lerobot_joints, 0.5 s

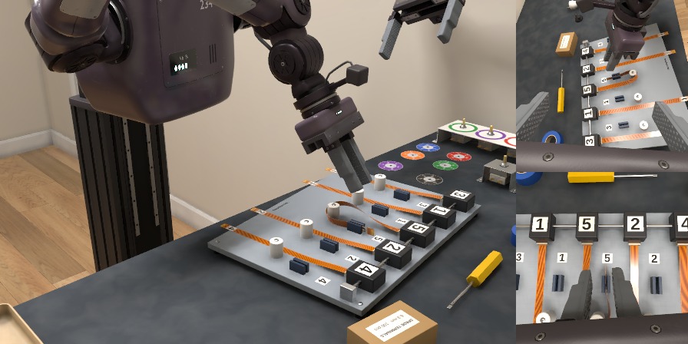R joints 125 19 -120 116 -60 -10 2, 508 -40 105, 53 4 -85, 5 -100 -2, 21. L joints 110 64 -86 103 -64 43 -140, 499 146 283, 10 -75 -65, -92 19 -36, 110. Torso joints 598. Camera 917 -790 485, -58 71 -39, 79 62 -3
{"right_j1.pos": 125.2, "right_j2.pos": 18.6, "right_j3.pos": -119.8, "right_j4.pos": 116.0, "right_j5.pos": -60.1, "right_j6.pos": -9.6, "right_j7.pos": 2.0, "right_grip.pos": 19, "left_j1.pos": 110.3, "left_j2.pos": 64.0, "left_j3.pos": -85.8, "left_j4.pos": 102.7, "left_j5.pos": -64.1, "left_j6.pos": 42.6, "left_j7.pos": -140.5, "left_grip.pos": 100, "t1.pos": 597.5}

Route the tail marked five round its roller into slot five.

{"right_j1.pos": 134.1, "right_j2.pos": 20.7, "right_j3.pos": -113.3, "right_j4.pos": 136.7, "right_j5.pos": -65.4, "right_j6.pos": -18.4, "right_j7.pos": 13.5, "right_grip.pos": 88, "left_j1.pos": 110.3, "left_j2.pos": 63.8, "left_j3.pos": -85.8, "left_j4.pos": 102.5, "left_j5.pos": -64.1, "left_j6.pos": 42.6, "left_j7.pos": -140.6, "left_grip.pos": 100, "t1.pos": 597.3}
